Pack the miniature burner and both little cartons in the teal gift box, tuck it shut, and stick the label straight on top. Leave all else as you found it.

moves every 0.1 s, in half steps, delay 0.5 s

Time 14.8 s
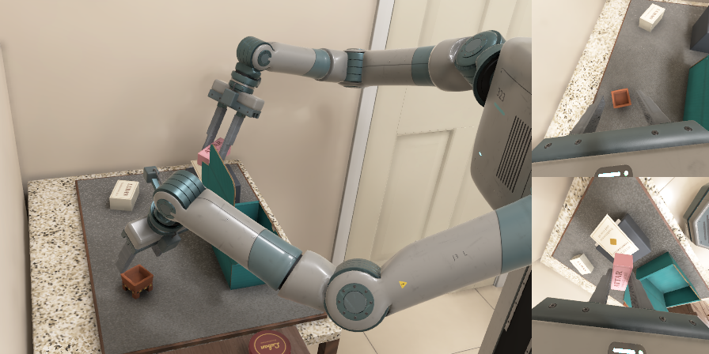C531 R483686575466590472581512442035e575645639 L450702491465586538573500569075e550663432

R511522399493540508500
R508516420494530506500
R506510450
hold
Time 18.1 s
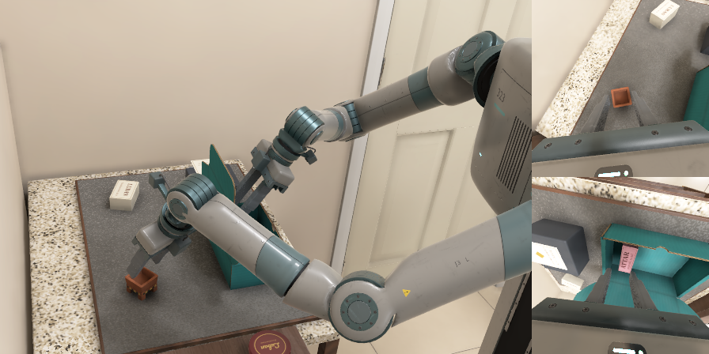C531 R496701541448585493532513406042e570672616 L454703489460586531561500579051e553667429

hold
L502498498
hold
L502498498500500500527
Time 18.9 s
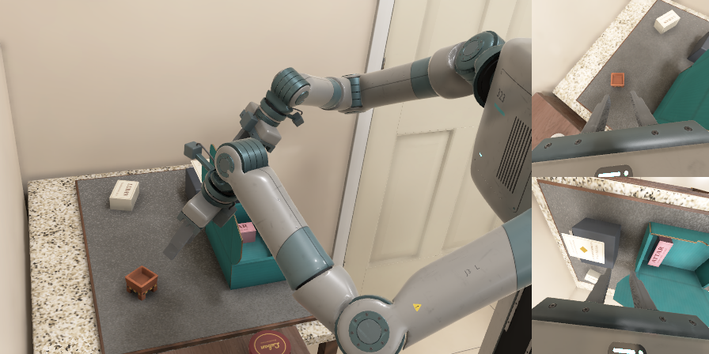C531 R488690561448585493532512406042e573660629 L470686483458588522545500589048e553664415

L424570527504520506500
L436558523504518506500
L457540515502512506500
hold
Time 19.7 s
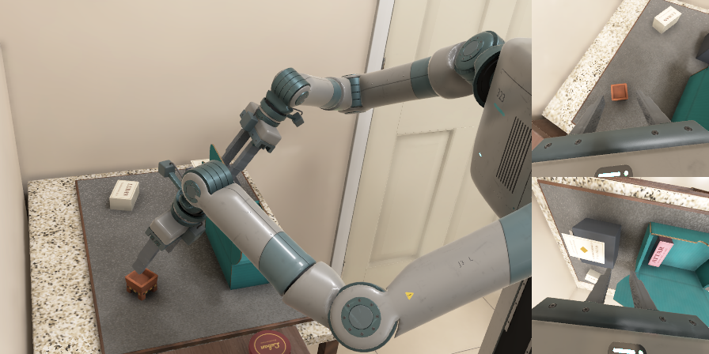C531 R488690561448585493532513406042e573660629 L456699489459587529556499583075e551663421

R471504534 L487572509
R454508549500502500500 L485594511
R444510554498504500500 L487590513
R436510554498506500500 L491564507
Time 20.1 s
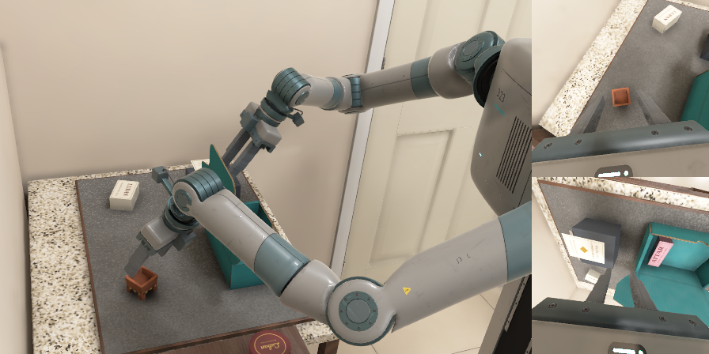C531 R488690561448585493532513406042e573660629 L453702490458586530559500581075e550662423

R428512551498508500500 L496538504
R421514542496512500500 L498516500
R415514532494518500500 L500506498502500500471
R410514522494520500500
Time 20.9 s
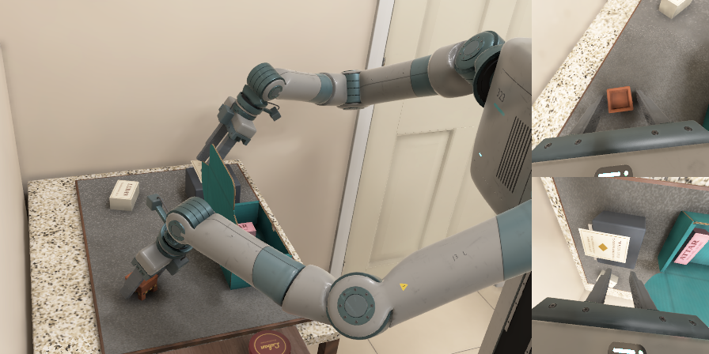C531 R475693573448585494529511405042e572658630 L450719492458586530559500581075e552665429

R407512487494522502500 L549394453
R411512484494522502500 L566390441
R417512482496520502500 L579394436
R427510483496518502500 L589400438500500500496
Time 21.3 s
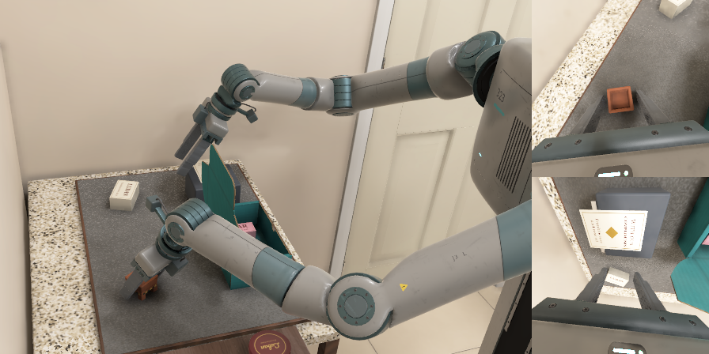C531 R458696578449586497517507402078e564659622 L450719492458586531559500581075e552665428

R437508485496514500500 L597404441e523502425
R447506488498510502500 L602406447e523502431
R457504489 L606410449e523500437
R473502492500504502500 L611412456498496498500
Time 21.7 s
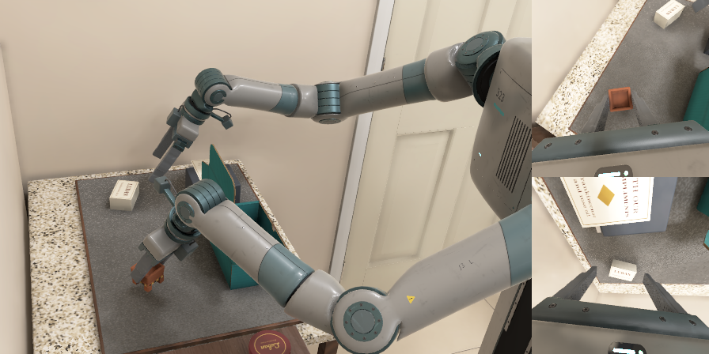C531 R443699576449586499505502400109e554660610 L455703486458585531559500581049e553665419

L615416460498490496500e512482443
L621420467498478494500e501456436
L624424475498466494500e487430433
L627432487499456492500e472412446
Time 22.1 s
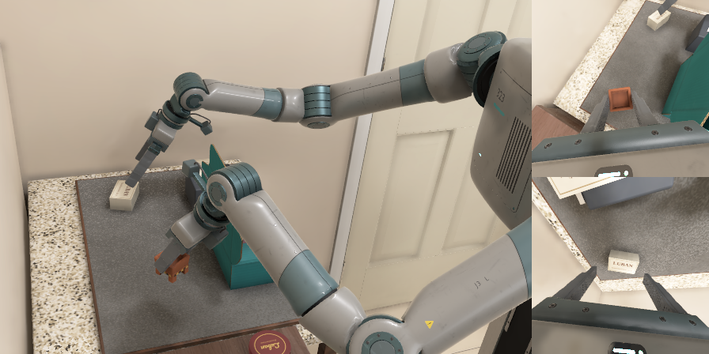C531 R432701575449586501497500400109e546658600 L468689478457585531558500581049e557666405

R502498498 L630444503499450492500e460406469
L622464531499446492500e445408508
L610486556498444494500e432410549
L578516584498444496500e426420587
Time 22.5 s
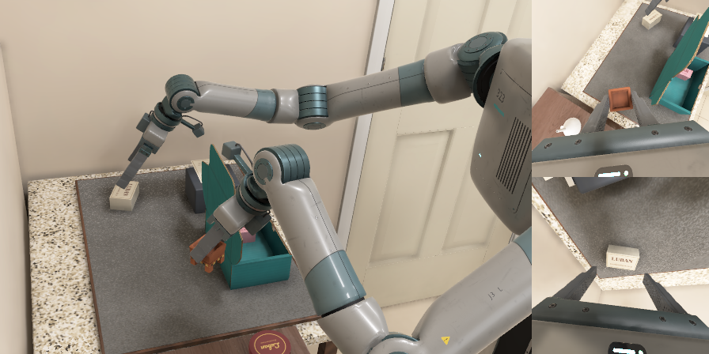C531 R427702574449586502495500400109e543657597 L487674470457586528554500584049e559664395

L543542599498444500500e428430611
L504562607498446502500e435436624
L480572605500446504500e445438626
L463576600500448506500e453436623
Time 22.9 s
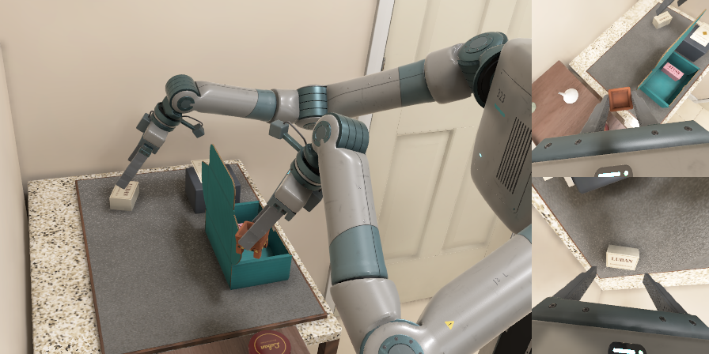C531 R427702573448586502495500400109e543657597 L507665470454587516531499595049e554650389

L451578595501452508500e463436624
L443578592501464508500e471436620
L437578590502476506500e482452611
L438574586e493482600
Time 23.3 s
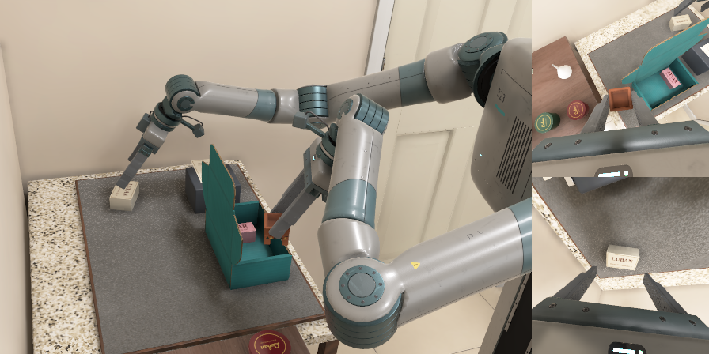C531 R427702573448586502495500400109e543657596 L516668482452588502503500600049e543638405

L440568580
L451558567
L462544551
L478526530
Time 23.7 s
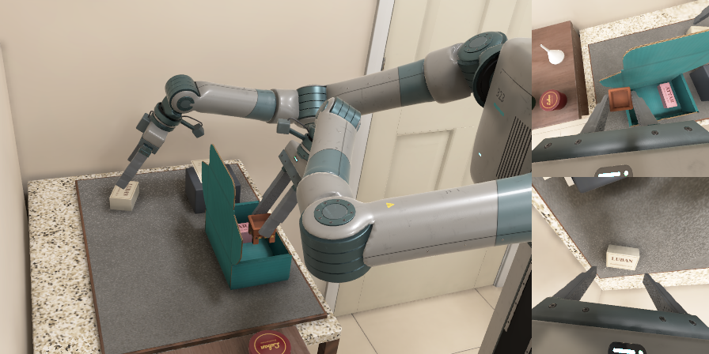C531 R427702574448586502495500400109e543657597 L509683501452586485472501596049e536628426

L489512515
hold
hold
hold
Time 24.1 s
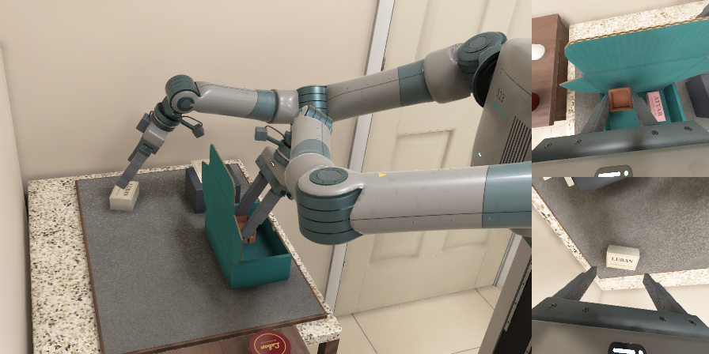C531 R427702574448586502495500400109e543657596 L500693513452586482467501594049e535626442

hold
R494534498 L502536498498498506500
R486570497 L502572498497498512500
R482592497 L502596498495500516500
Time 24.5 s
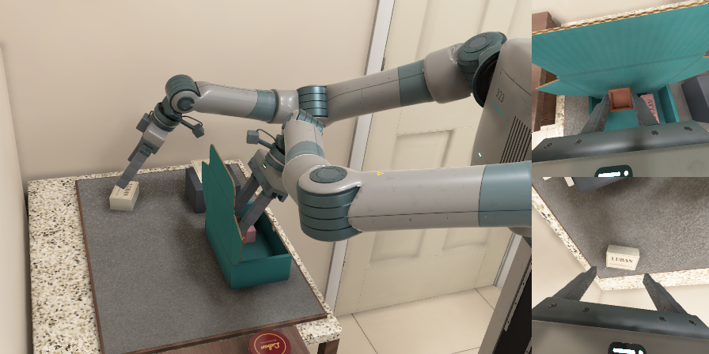C531 R427702573448586502495500400109e543657597 L496698518451586483468500595049e536628445

R482588497 L502588498495500516500
R488562497 L502562498
R494536498 L504538500
L502516498500500504500
R500504498500500500473 L506512498500500500510
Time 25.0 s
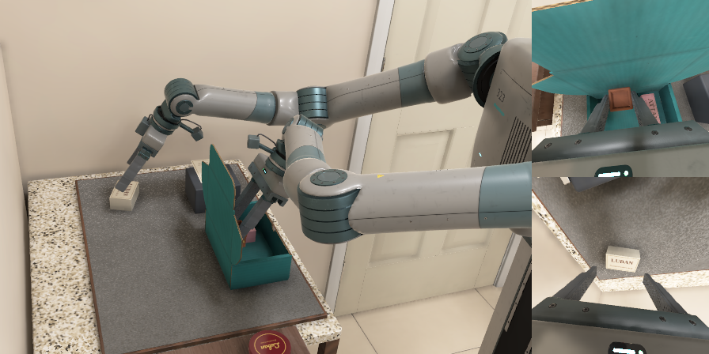C531 R426706574449586502495500400109e543658595 L496703518449584482467500594049e537631447

L504508498500500500507
hold
hold
R504492498 L502492498
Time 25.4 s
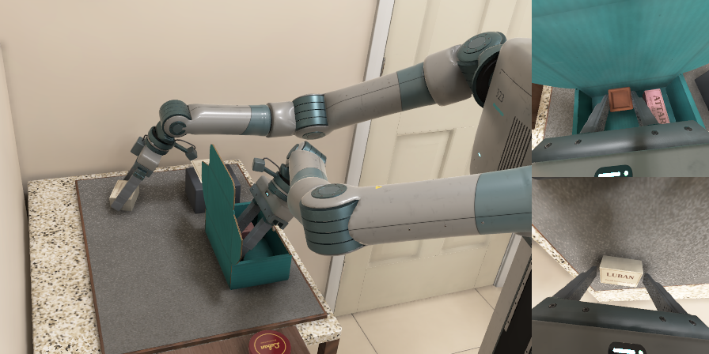C531 R424718573449586502495500400109e542660590 L496714518444580480467500594050e539639449

R508466501 L502468498
R518434505 L502438498500502500500
R541410517 L508414497496510494500
R570402529e536492581 L514404497493520487500
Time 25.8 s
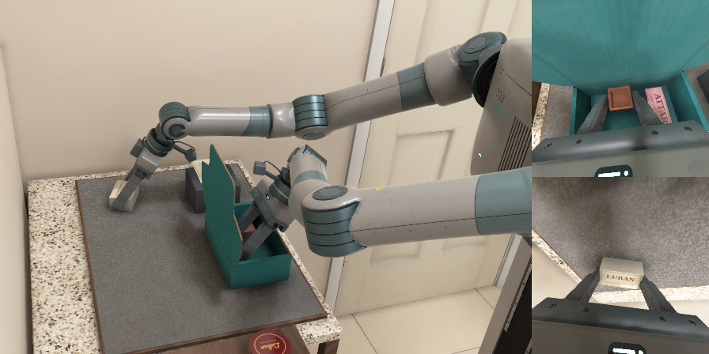C531 R423720573449586502495500400084e542660589 L496716518443580480467500594057e540640450

R594408537e553498598 L523406494489534479500
R609418540e563498601 L531410492486546473500
R620430539e569500599 L537416487484556471500
R626438531500498498500 L539418483484560469500
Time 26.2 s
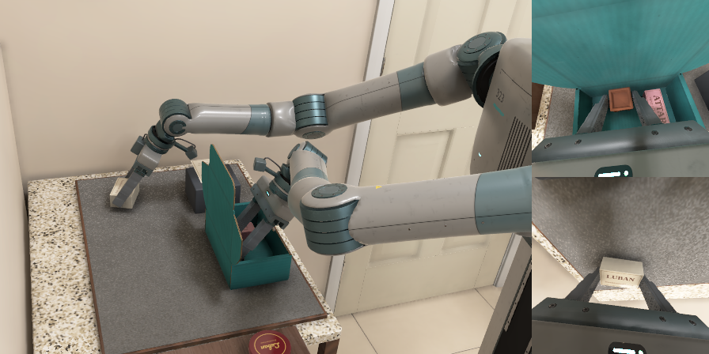C531 R424718573449586502495500400084e542660591 L496714518443580480467500594057e539638449

R633446522500490498500 L540420477486562469500
R638454510500480498500 L540420475488562471461
R639464494500470498500 L538420469490564473500
R640474476500464498500e556490554 L535424462492566473500e501436426
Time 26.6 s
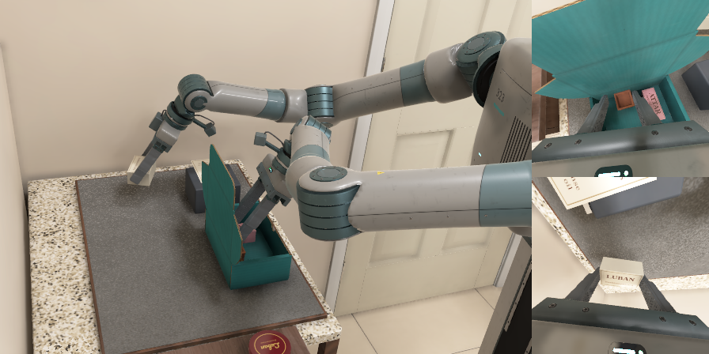C531 R436701579448585502495500400084e550660606 L499698518448584485483507598057e536627444

R636486452500462498500e572484563 L528428452494566475500
R629494431500462498500 L518434441496566476500
R619504412500464500500 L507446432498568478500
R608510397498468500500 L495460427500568478500
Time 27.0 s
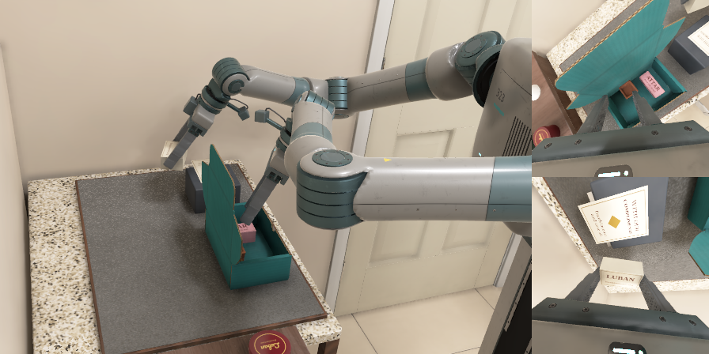C531 R456692583448585500499500400084e563659621 L504685515459591493519516597057e533615435

R594516386498478500500 L481480428501566482500
R583518382 L469494434505562484500
R573520375 L466508445505556486500
R565520372 L465514457507548488500
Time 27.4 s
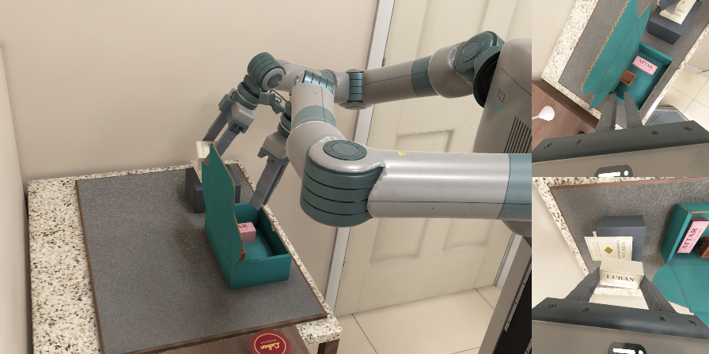C531 R478689577449586491519501402084e576657633 L509673508471596502554515583018e534604422

R560518370 L468518468505538492500
R555518372 L474518476504528496500
R551516375 L483512485502516498500
R545514383500498498500
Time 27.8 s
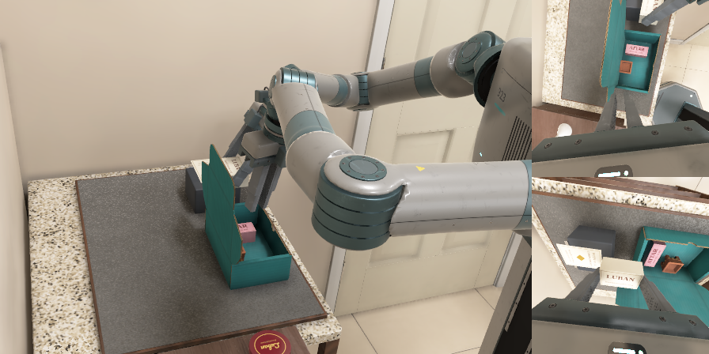C531 R492691563451585484531501405084e579661632 L507669498483598509579508561018e537603407

R537512404
R529510426 L502498498
R519504453
hold
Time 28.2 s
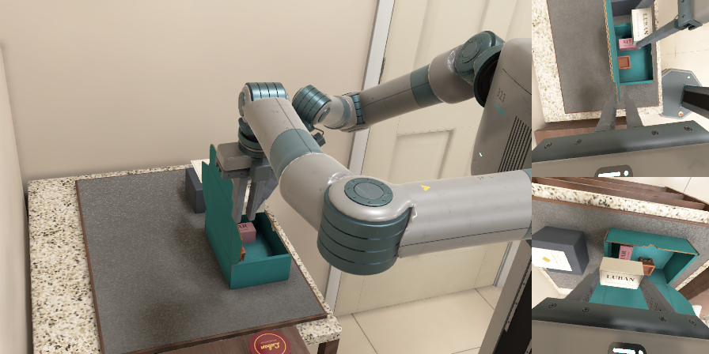C531 R503695540451586483532500405084e573671619 L501672491493598516593500536018e538607402

hold
hold
hold
R502528500500500502500
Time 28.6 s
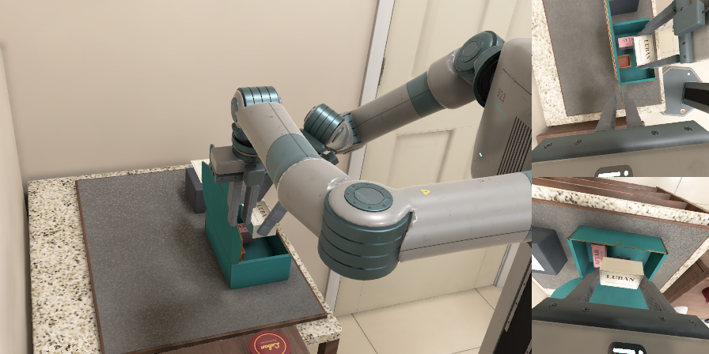C531 R509698523452586483533500406084e568679605 L499673490494598517594500533018e538608401

R502558500
R502582500
R502588500
R502580498
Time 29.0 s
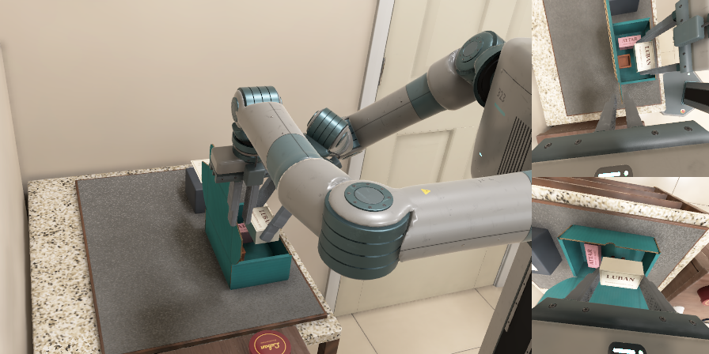C531 R510698520452586483533500406084e567680602 L500672490494598517594500533018e538608401

R502568498
R502546498
R502526500
hold
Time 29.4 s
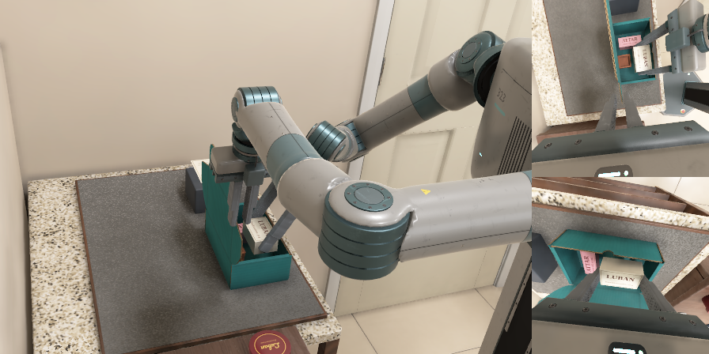C531 R510707521452586483533500406084e571682603 L500672490494598517594500533018e538608401

R502502500500502502507
R502500498
hold
R502498498500500500500
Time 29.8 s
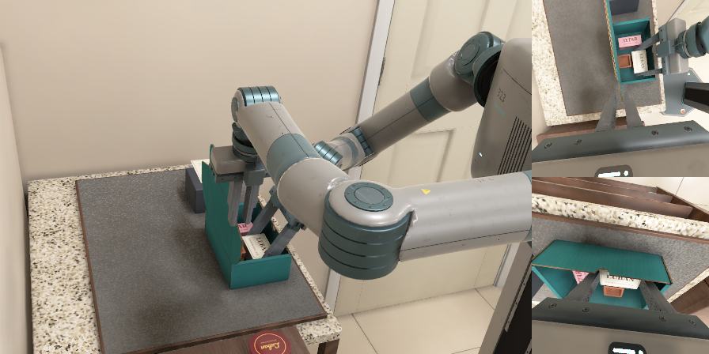C531 R510717520451586483533500406084e577686604 L499672490494598517594500533018e538608401

R502492498
R502466498
R502434502502498500500
R499408512506486496500
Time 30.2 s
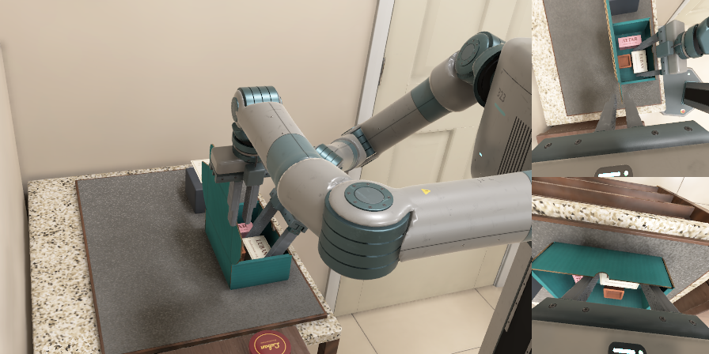C531 R510719521451585483532500405091e578686605 L500672490494598517594500533018e538608401

R496400528514472495500
R490402551523456492500
R487410573527444488500
R480414589529436486500
